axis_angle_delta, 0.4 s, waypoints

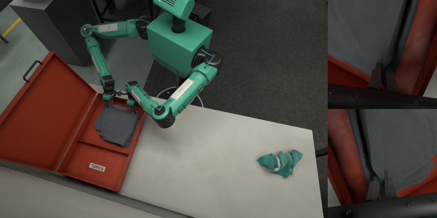R 552 -231 856, 41 19 -89, 81 37 46, 10. L 479 -70 856, 42 18 -89, -81 -36 -45, 8. Base. Camera 719 473 1944, -32 -31 -89, -64 77 -4

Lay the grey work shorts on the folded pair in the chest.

right position: -0.6 0.2 -0.2; rotation: -0.64 0.77 0.00 1.1; gripper: 0.5
left position: -0.6 0.2 -0.2; rotation: -0.29 0.96 0.02 1.2; gripper: 0.7
base: 0.0 0.0 0.0
